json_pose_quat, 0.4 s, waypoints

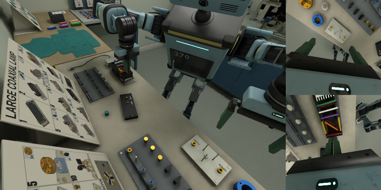R 430 -231 941, 0 0 -100, -92 38 0, 4. L 617 273 1049, 0 0 -100, 0 -100 0, 110. Base. Camera 912 133 1349, -63 -34 -70, -52 85 6
{"right": {"position": [0.430, -0.231, 0.941], "rotation": [0.000, 0.556, -0.831, 0.002], "gripper": 0.004}, "left": {"position": [0.617, 0.273, 1.049], "rotation": [0.002, -1.000, -0.001, -0.001], "gripper": 0.110}, "base": [0.000, 0.000, 0.000]}

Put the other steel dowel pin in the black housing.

{"right": {"position": [0.431, -0.231, 0.937], "rotation": [0.002, 0.554, -0.832, 0.002], "gripper": 0.000}}
